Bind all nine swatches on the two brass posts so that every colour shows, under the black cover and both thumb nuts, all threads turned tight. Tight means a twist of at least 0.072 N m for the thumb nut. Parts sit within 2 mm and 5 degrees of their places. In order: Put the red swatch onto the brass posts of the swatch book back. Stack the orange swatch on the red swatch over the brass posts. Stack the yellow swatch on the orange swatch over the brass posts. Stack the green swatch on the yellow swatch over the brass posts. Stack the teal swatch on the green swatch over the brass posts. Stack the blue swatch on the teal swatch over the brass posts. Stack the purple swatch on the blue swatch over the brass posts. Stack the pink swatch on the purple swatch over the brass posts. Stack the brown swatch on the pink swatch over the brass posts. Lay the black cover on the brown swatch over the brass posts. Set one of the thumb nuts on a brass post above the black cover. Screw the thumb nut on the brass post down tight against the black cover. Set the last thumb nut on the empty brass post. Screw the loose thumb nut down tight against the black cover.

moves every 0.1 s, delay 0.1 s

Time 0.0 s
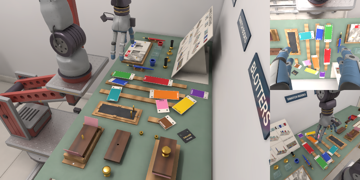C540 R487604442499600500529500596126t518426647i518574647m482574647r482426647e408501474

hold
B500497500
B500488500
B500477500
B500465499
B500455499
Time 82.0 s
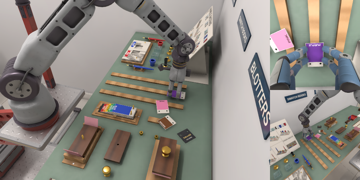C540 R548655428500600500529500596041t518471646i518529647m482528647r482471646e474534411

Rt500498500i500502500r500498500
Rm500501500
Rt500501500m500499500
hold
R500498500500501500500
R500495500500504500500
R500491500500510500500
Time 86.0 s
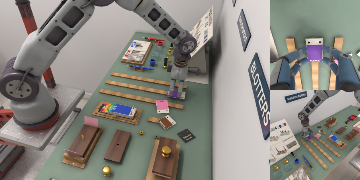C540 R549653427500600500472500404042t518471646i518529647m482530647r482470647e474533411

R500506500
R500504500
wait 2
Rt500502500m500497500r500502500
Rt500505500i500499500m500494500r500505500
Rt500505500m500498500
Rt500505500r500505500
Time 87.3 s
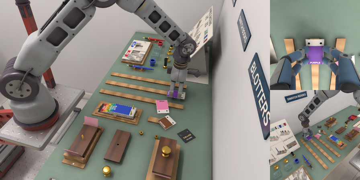C540 R549655427500600501472501404036t518477647i518528647m482528646r482473647e475534411

Ri500486496m500485496
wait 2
R497498499
R493492497
R483478492
R472468487
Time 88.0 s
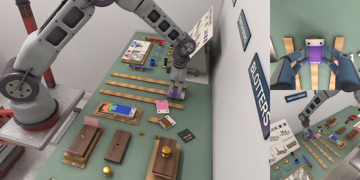C540 R547654427500600500472500404035t518477646i518527646m482527646r482473647e474533410

R460468482
R452476478
R447485475
R445495475499500500500
R445500475
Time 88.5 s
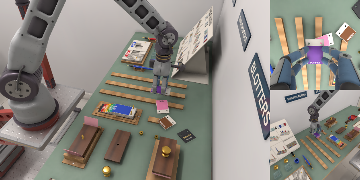C540 R525640417501600501472501404035t518477646i518527646m482527646r482473647e453516403

R446500475
R447501475
R448502477
R456505481
R467507485
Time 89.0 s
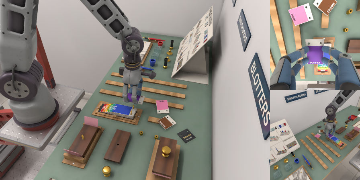C540 R496640404501600500472500404035t518477646i518527646m482527646r482473647e433506397

R480507490
R490504495
hold
hold
hold
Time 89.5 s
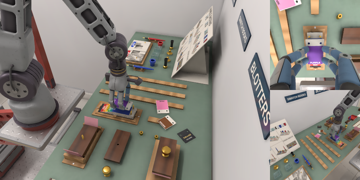C540 R485643399501600500472500404035t518477646i518527646m482527646r482473647e427504395

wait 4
R501500500
R503500499
R504501498
R505501498
R505500499
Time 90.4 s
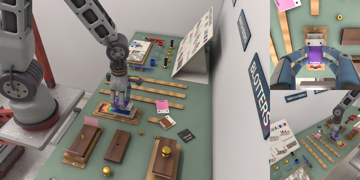C540 R486643399500600500472500404035t518477646i518527646m482527646r482473647e429505395

R505500499
R504501499
R504503499
R503503499
R502504499
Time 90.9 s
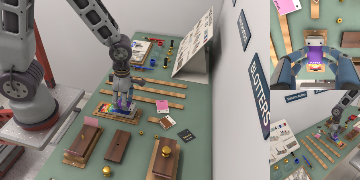C540 R489644398500600500472500404035t518477646i518527646m482527646r482473647e431505395

R500505500
R500505500
R500505500
R500505500
R500504500
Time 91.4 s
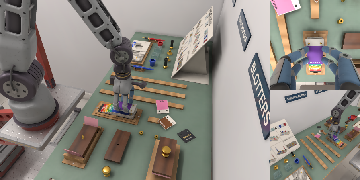C540 R489646398500600500472500404035t518477646i518527646m482527646r482473647e433506395

R500503499
hold
R500501501
hold
R500501500
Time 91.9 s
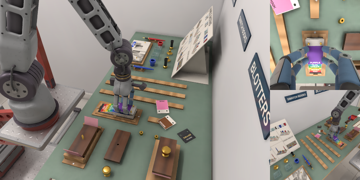C540 R489648398500600500472500404035t518477646i518527646m482527646r482473647e435507395

R500502499
R500504500
R500505500
R500505500
R500503500
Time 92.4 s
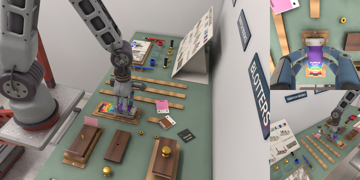C540 R489649398501600500472500404035t518477646i518527646m482527646r482473647e436507395

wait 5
Rt500508498i500488497m500488497r500513497
Rt500502499i500494499m500494499r500506498
Rt500496500i500501500m500501500r500499500
Rt500494500i500502500m500503500r500497500
Rt500494500i500503500
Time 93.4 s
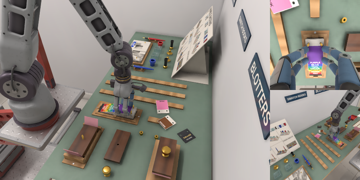C540 R489650398500600500472500404036t518475646i518527646m482527646r482473647e437507395

Rt500497500
Rr500499500
hold
R500498500
R500494500
R501488500500502500500
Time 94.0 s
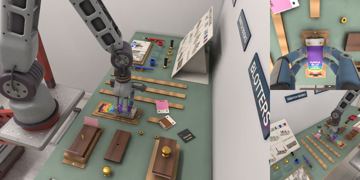C540 R489649398500600500472500404043t518470646i518529646m482529646r482471647e437507395

R504482501500504500500
R513483503501511501500
R524490506502521502500
R537496508503533503500
R548498511505543504500
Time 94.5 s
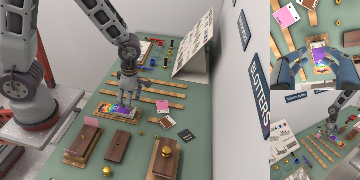C540 R497642400499600502450501413043t518470646i518529646m482529646r482471647e435507395

R554503512506548504500
R555508512507549502500
R549513511506544501500
R540516509505536500500
R527515506503524499500
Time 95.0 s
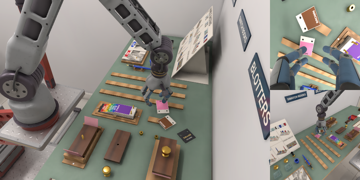C540 R525646406500599513402503481043t518470646i518529646m482529646r482471647e455516395

R514510503502513499500
R506505502501506499500
hold
hold
hold
hold
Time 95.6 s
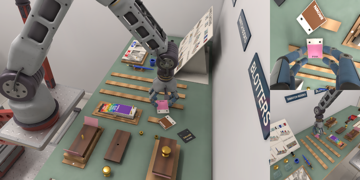C540 R530650407504599515400504499043t518470646i518529646m482529646r482471647e461520396

R500502501
R500504502
R500506502500499500500
R500507502
R500509502
R500509501
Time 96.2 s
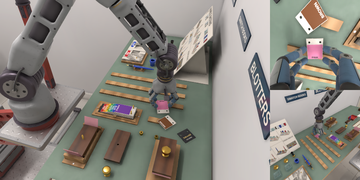C540 R530652408504599515400504498043t518470646i518529646m482529646r482471647e462521396

R500507501
R500504501
R500502500
hold
hold
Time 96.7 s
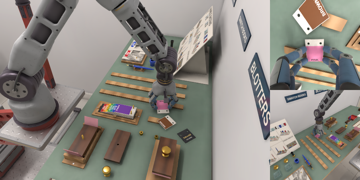C540 R530656409504599515400504498043t518471646i518530646m482529646r482471647e464523397

Rt500501500i500499500m500499500r500502500
Rt500504500i500495500m500495500r500505500
hold
Rt500504500i500501500m500495500r500505500
Rt500505500i500502500m500495500r500505500
Rm500499500r500501500
Rt500504500m500500499
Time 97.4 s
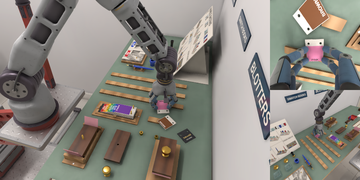C540 R530655408504599516400504498037t518476646i518529646m482526647r482473647e464523396

Rt500501500i500497500m500496499r500504499
Rt500505499i500492499m500491498r500509498
Rt500508497i500487497m500486496r500514496
Rt500509497i500487497m500484496r500516496
Rr500516495
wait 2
R497498500500498500500
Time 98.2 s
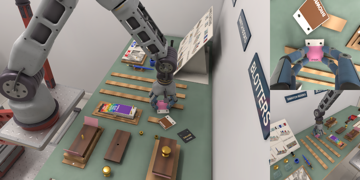C540 R531655408504599515400504498035t518476647i518527646m482527647r482474647e464523396

R492492499499494500500
R481478496498485500500
R469468493497474500500
R455468490495463499500
R445476488494455499500
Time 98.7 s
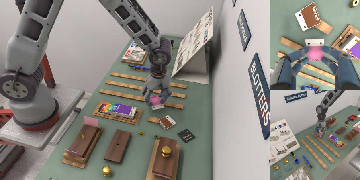C540 R520645406500599513405504469034t518477646i518527646m482527647r482474647e455517396

R440486488494452498500
R441497487494453498500
R450504489495459497500
R461507492497468498500
R476507495498481499500
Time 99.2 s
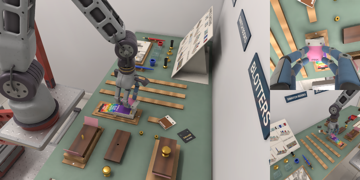C540 R490641400499600502459501409034t518477646i518527646m482527647r482474647e432506395

R489505497499491499500
R496502499
R499500500500499500500
hold
hold
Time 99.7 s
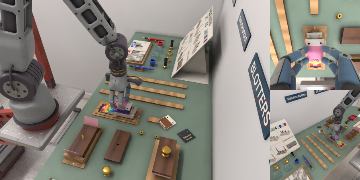C540 R486643399500600501471501404034t518477646i518527646m482527647r482474647e428504395

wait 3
R501500500
R503500499
R505501499
R505501499
R505501499
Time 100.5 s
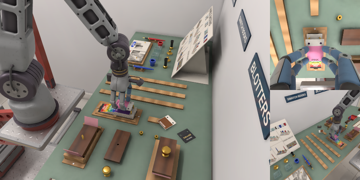C540 R487643399500600501471501404034t518477646i518527646m482527647r482474647e429505395

R504501499
R504502499499500501500
R504502499
R503503499
R501504500
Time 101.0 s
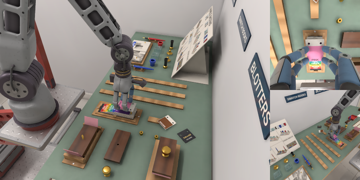C540 R489644398499600500471499404034t518477646i518527646m482527647r482474647e432506395

R501505500
R500505500
R500505500
R500505501
R500504500
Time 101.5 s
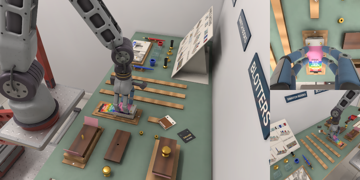C540 R489647398499600500471499404034t518477646i518527646m482527647r482474647e434506395

R500502499
R500501499
R500501500
R500501501
R500502501
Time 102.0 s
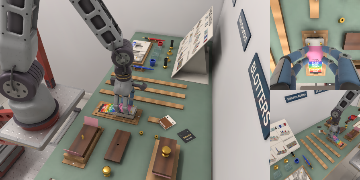C540 R489648398499600500471500404034t518477646i518527646m482527647r482474647e435507395

R500503500
R500504499
R500504500
R500502500
hold
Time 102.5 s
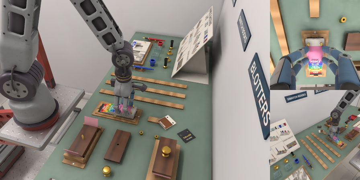C540 R489649398499600500471499404034t518477646i518527647m482527647r482474647e437507395

hold
Rt500507498i500489497m500486496r500514496
Rt500502499i500494499m500492498r500507498
Rt500496500i500500499m500500499r500500499
Rt500494500i500502500m500502500r500497500
Rt500494500i500503500m500503500r500497500
Rt500497500
hold
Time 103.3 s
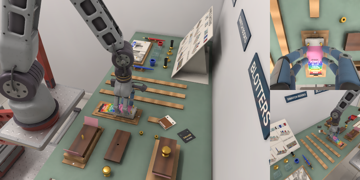C540 R489649398499600500471499404041t518471646i518528646m482528647r482472647e437507395

hold
R500498500
R500495500
R501489500
R503484499500498500500
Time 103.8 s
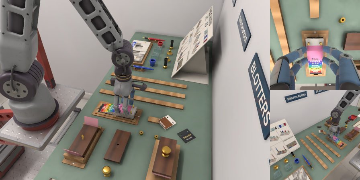C540 R489648398499600500471499404043t518471646i518529646m482529647r482471647e436507395

R512484496501492500500
R524491491502485501500
R538497486502478502500
R549500483502470502500
R556503481503465502500
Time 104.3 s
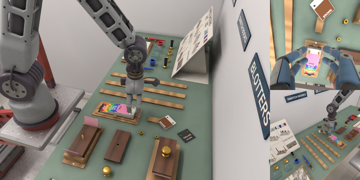C540 R502642393497600502498502400043t518471646i518529646m482529647r482471647e438508393

R558507480503464503500
R552512481502468503500
R543517485501473502500
R530516490501481501500
R516511495500490500500
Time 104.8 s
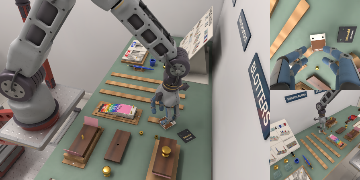C540 R529649384490599503553508416043t518471646i518529646m482529647r482471647e463522388

R506505498500496499500
hold
R500500500500500500500
hold
R500500500
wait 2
R499503500
